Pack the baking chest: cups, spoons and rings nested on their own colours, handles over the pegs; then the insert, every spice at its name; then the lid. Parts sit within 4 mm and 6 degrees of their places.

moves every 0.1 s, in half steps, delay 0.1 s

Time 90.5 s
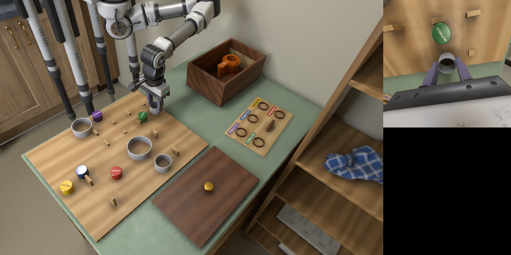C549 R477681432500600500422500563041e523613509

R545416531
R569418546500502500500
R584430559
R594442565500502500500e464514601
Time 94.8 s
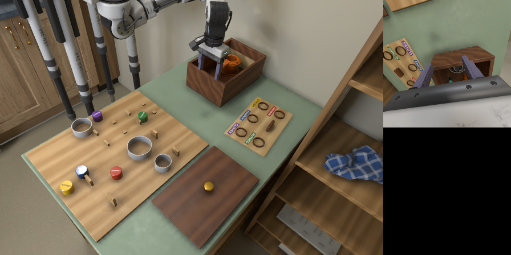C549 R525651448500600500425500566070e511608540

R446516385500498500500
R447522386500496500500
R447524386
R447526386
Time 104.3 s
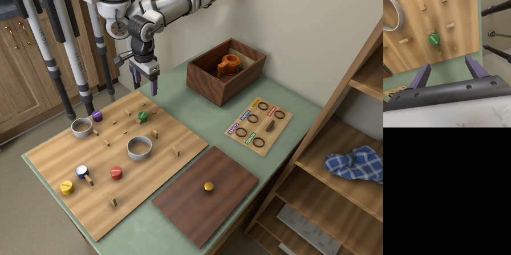C549 R465660433500600500431500572084e519600509

R383516436499504502500e489508329
R383516436499504502500e469500336
R385516438499504502500e455516337
R385516438e445524347
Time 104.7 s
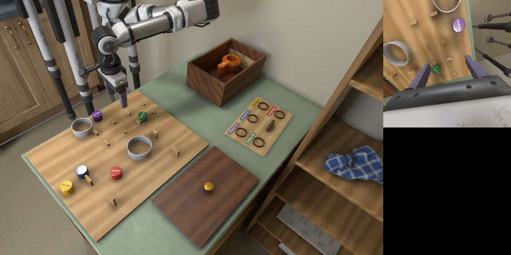C549 R444663421500600500433500574084e517600473

R388518438499502502500
R398520444500502500500
R413522454
R447528470
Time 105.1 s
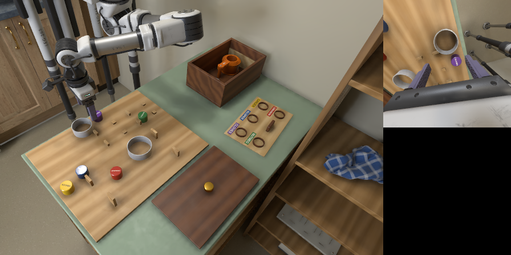C549 R418668407500600501434500575084e503602443

R478530486
R495520496
hold
hold
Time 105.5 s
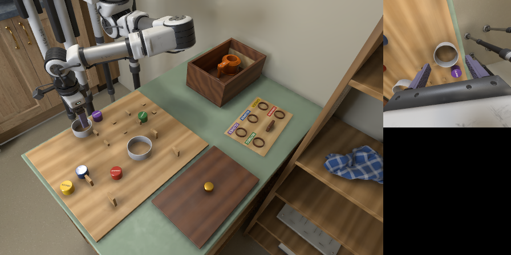C549 R413672404500600500434500575084e497604435

hold
R501524498
R501546496
R500550497
R498540499
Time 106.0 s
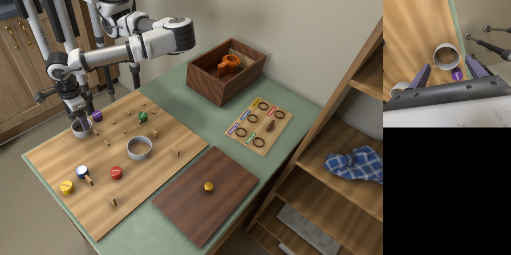C549 R413677404500600500434500575084e497606434

R500528500
R500518500
R500508500
hold
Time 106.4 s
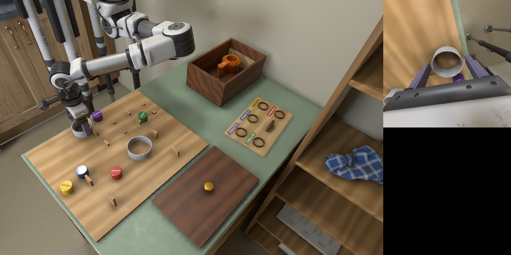C549 R413684403500600500434500575084e497609433

hold
R500500500499500502482
hold
hold
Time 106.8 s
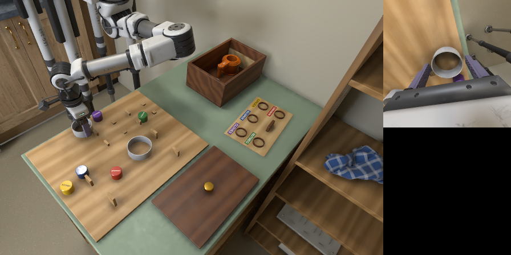C549 R413684403500600500434500575084e497609433

hold
hold
hold
hold
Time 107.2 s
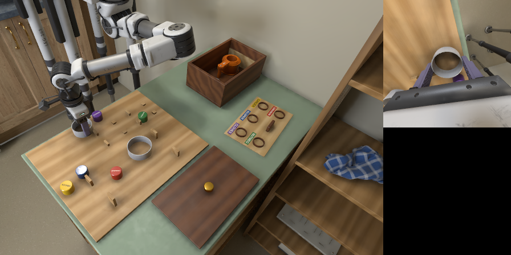C549 R413684403499600500434500575069e497609433

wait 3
R500476500
R502452501
R507442504
R521446510
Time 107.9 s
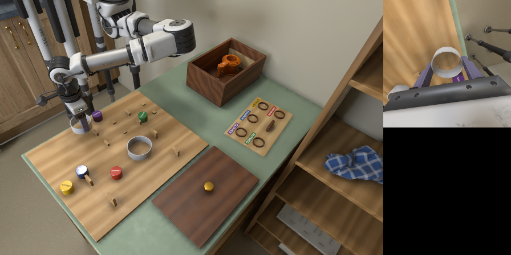C549 R413678404499600499434500575069e497607434

R550456527
R580466545
R601472558500498500500
R610474563e577508632
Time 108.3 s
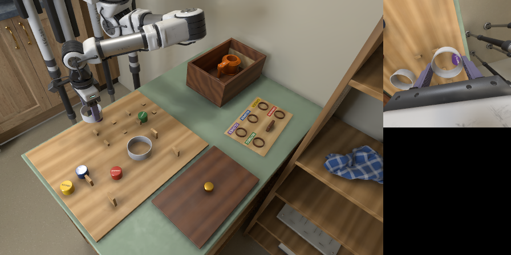C549 R425669411499600499434500575069e505602446

R613474565500496500500e570520645
R613474565
R616476565501496498500
R616476565501496498500
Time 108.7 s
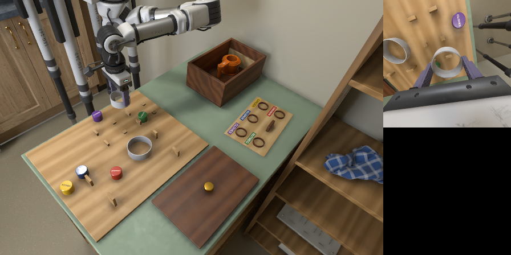C549 R449663424499600499432500574069e520605477

R614476564501496498500
R614474564501496498500
R617474564501496498500
R617476564500496500500e464512640
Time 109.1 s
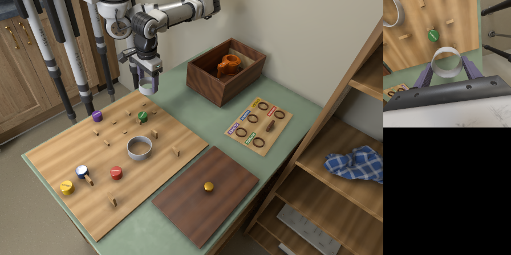C549 R473658438500600499430500571069e523612510

R617476564500496500500e449486630
R616474565501496498500e442474614
R616474565501496498500e442476595
R617476564501496498500e443474578
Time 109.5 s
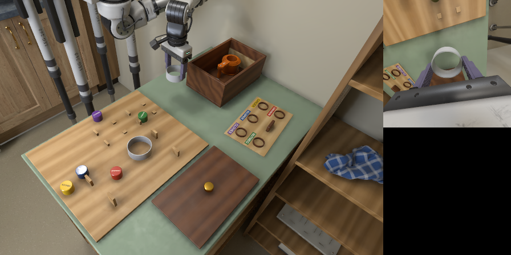C549 R498653452499600499428500570069e513612538

R618480565501496498500e455488559
R617486564e457478547
R615502562500498500500e467488535
R606520557e482508524
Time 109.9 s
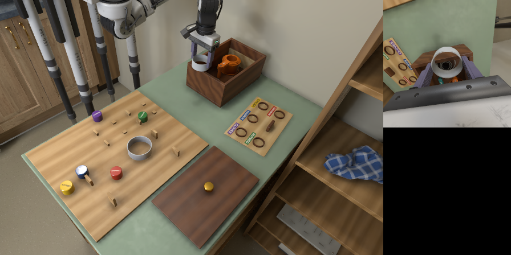C549 R522649466499600499427500568069e503608552

R580548542e496534517
R549572526
R522588511
R506590502
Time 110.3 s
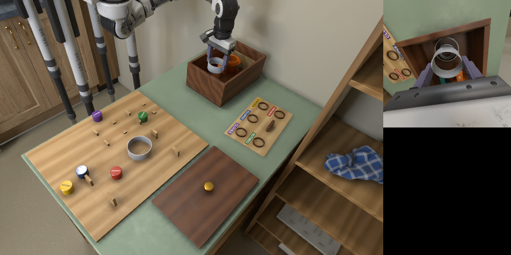C549 R536660475499600499426500567069e500613557

R500574497
R500548497
R498524499
hold
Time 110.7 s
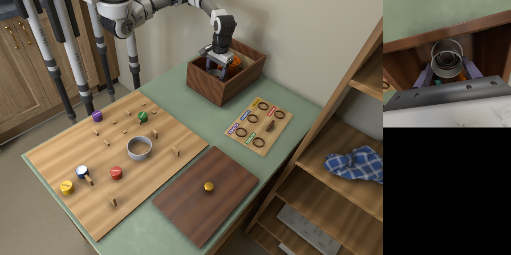C549 R537674475499600500426500567069e501620558

hold
hold
hold
R500514500
R500530500
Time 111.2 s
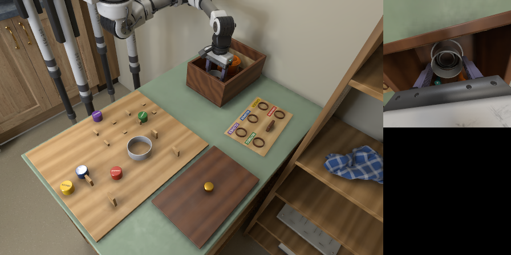C549 R537674475500600500426500567069e501621558

R500536500
R500532500
R500524500
R500516500500500500510
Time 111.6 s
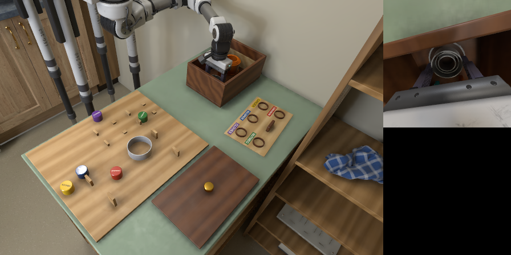C549 R537681475499600500426500567069e501624558

R500508500
hold
hold
hold
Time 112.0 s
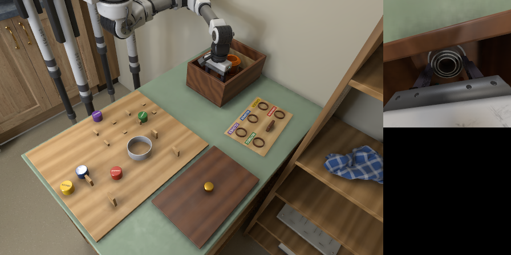C549 R537683475499600500426500567077e501625558

hold
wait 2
R500476500
R500448500
R503414500
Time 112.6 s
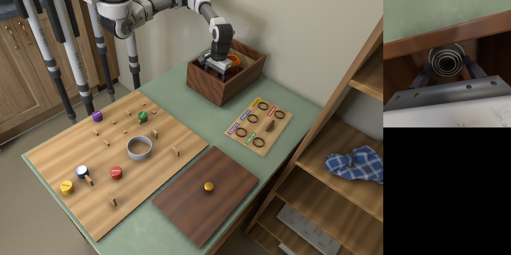C549 R537679475499600500426500567079e501624558

R500396497
R487402481
R470422461500500500520
R448448432
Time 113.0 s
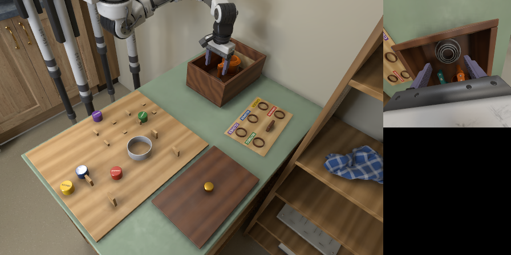C549 R535660472500600499426500568079e501614556

R429472410
R421494398502498501500
R420508397
R420516397500496500500
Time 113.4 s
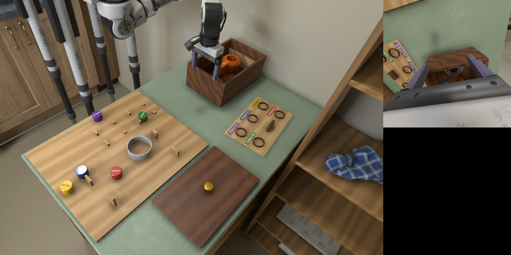C549 R520655453500600500426500567099e508607544

R420518397
R418520396
R418520396499498502500
R420520397500496500500
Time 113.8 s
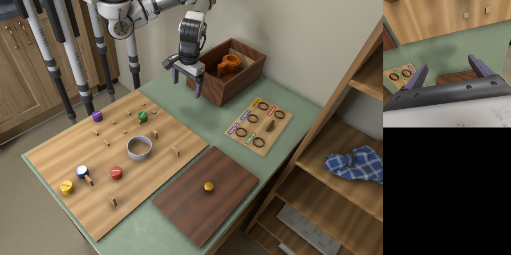C549 R503659431500600500425500566099e517602523

R421520398500496500500
R420520397
R420518397497498500500
R421518395
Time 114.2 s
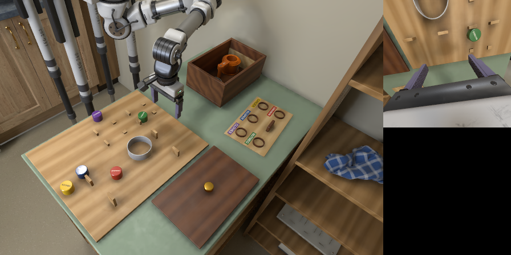C549 R486663409500600501423499564099e520600495

R424520398500498500500
R429524407500498500500
R440526422
R462530452
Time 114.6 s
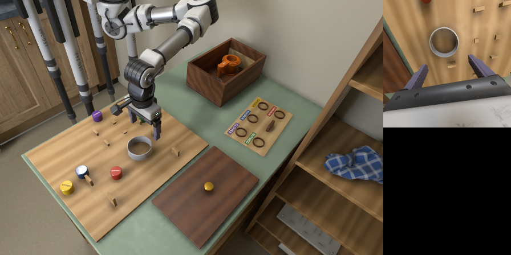C549 R470667388500600501422499563099e516600468

R484532478
R497522495
hold
hold
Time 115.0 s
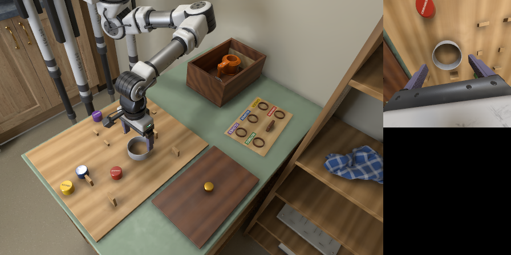C549 R467673383500600500422500563099e514603460

hold
R502522501
R502544504
R500550503
R500540500
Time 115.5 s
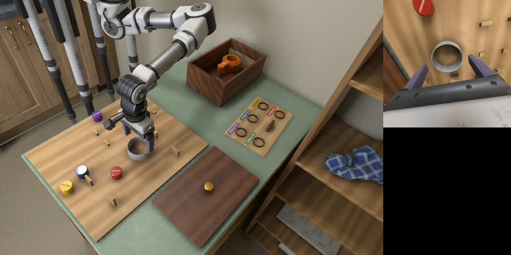C549 R467677384500600500422500563099e514606460

R500526500
R500516500
hold
R500502500
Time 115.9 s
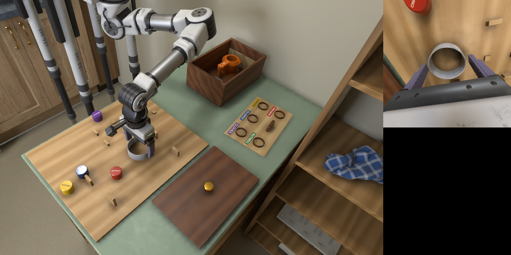C549 R467683384500600500422500563099e515608459

R500500500500500500482
hold
hold
hold
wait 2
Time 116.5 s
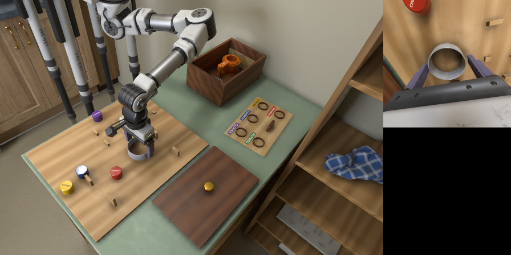C549 R467684384500600500422500563088e515609459

hold
hold
R502474501
R503444500
R501410498
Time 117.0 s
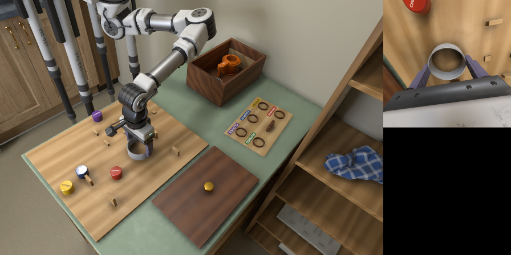C549 R467683384500600500422500563083e515608459

R503388503e497468516
R516382519e507480532
R531392540e512478553
R552408566
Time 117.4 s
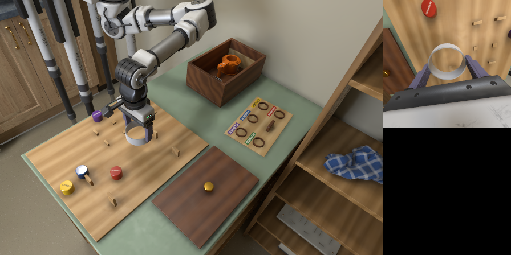C549 R468660385500600500422500563083e514601463

R566426583
R575446596500502500500
R580460603
R582470607501502498500
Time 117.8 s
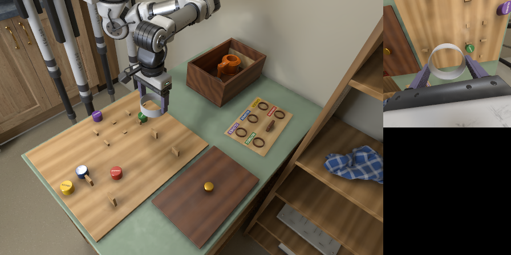C549 R481644402500600499423500563083e518597484

R585476607503504500500e500508626
R585480607e491510624
R583482609500502500500e485520622
R585482610501504498500e480526615
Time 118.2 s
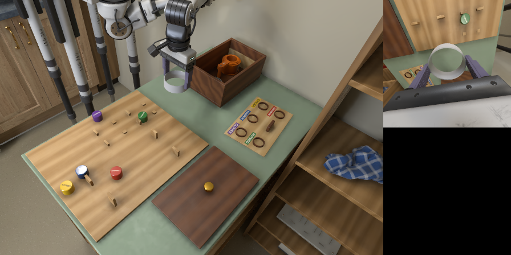C549 R498638424500600500424500565083e519598511

R586484608e468514607
R586488608e450490607
R586494608500502500500e445492601
R583508609e448502588
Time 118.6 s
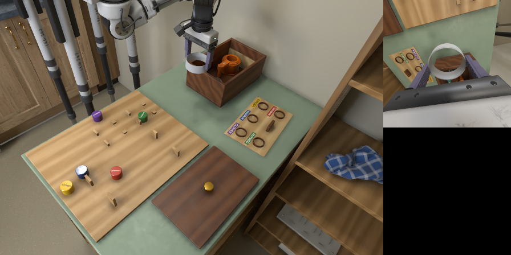C549 R516635447500600500425500566083e512601534

R580524603e450504576
R569548588e461518561
R553570570501502498500
R531598540
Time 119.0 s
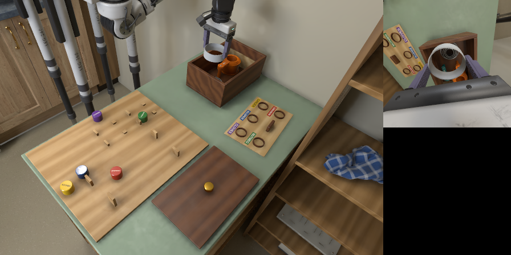C549 R533639469500600500426500567083e501603551

R514614517
R503614505
R499602502500500500500
R498576499
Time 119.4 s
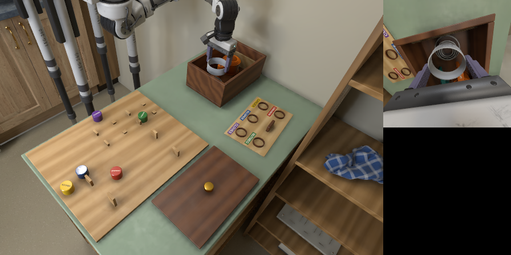C549 R537662475500600500426500568083e501615557

R498548499
R498522499
hold
hold
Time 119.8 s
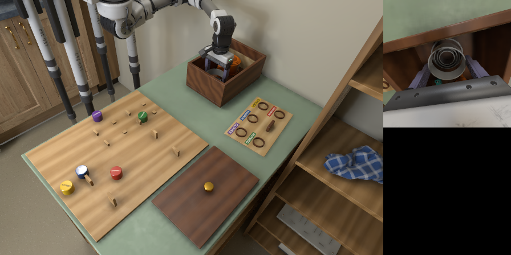C549 R537673475500600500426500568083e501620557

R500500500
R500502500
R498516499
R498530499
R498536499
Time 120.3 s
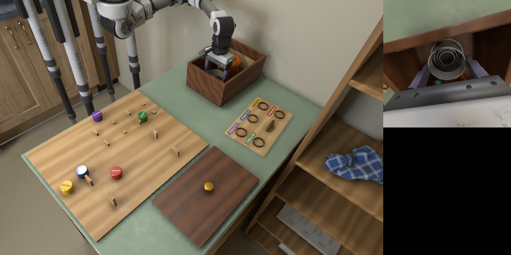C549 R537675475500600500426500567083e501621558

R500532500
R500524500
R500516500500500500509
R500508500
